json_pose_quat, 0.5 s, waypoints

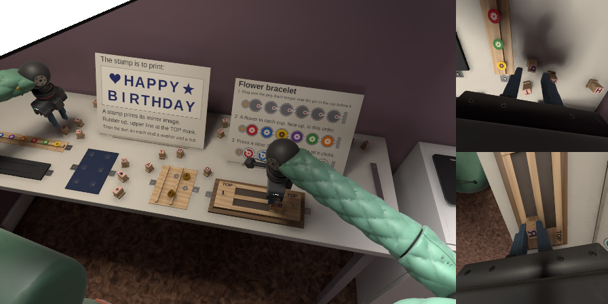R 587 -314 885, 0 0 -100, 100 9 0, 17. L 723 503 869, 0 0 -100, 99 -12 0, 36. Camera 58 -281 1724, 62 13 -78, 24 -97 3
{"right": {"position": [0.587, -0.314, 0.885], "rotation": [0.002, -0.675, -0.738, -0.001], "gripper": 0.017}, "left": {"position": [0.723, 0.503, 0.869], "rotation": [0.000, -0.749, -0.663, 0.000], "gripper": 0.036}}

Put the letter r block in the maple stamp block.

{"right": {"position": [0.586, -0.298, 0.855], "rotation": [0.003, -0.682, -0.732, -0.002], "gripper": 0.000}, "left": {"position": [0.722, 0.503, 0.869]}}
